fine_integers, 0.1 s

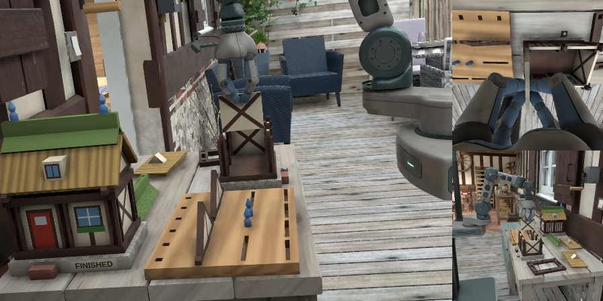R 508 -215 249, -2 1 -100, -73 -68 1, 10, tips 0 -15 155, 14 0 155, 0 14 156, -14 0 156. Base. Camera 459 1105 460, 7 -96 -25, -99 -5 -10
50761,-21549,24880,28809,-12458,-309,1010,0,-1474,15545,1413,0,15545,0,1436,15585,-1430,0,15620,0,0,0

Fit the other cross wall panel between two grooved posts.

50690,-21490,24817,28809,-12440,-303,0,0,-377,14957,-358,0,14535,0,-393,14527,498,0,14505,0,0,-1
